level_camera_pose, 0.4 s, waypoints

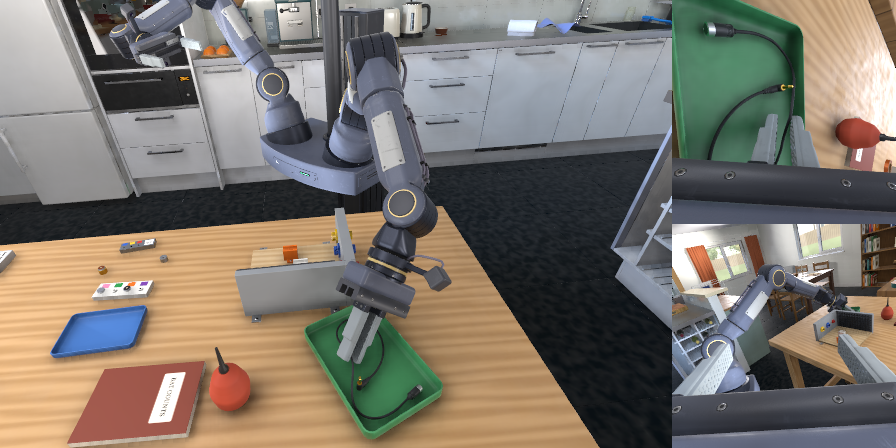R -399 154 994, 83 7 -56, -56 16 -81, 110. L 4 454 328, -43 68 -59, -70 -67 -26, 13. Camera 1343, -2 57 82, 100 4 0
R400539498583507444444516419110 L501613332457568441430433474013

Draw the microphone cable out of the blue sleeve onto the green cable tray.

L502610333456567440431432475013
